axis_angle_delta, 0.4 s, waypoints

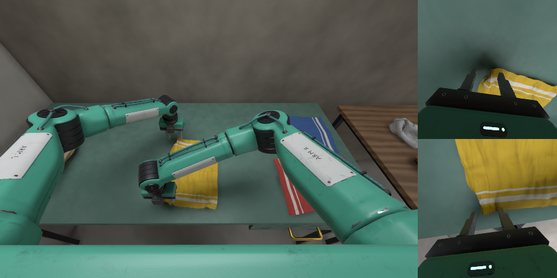R 370 173 842, 1 0 -100, -1 -100 0, 50. L 700 177 840, 0 0 -100, -2 -100 0, 50. Base. Head 0 50. Camera 130 1 1504, 64 0 -77, 0 -100 0

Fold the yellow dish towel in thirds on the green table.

right position: 1.5 -2.8 5.7; rotation: -0.04 -0.65 0.76 0.7
left position: -0.1 -0.6 5.8; rotation: 0.03 0.23 -0.97 0.5
base: 0.0 0.0 0.0
head: 0.0 0.1
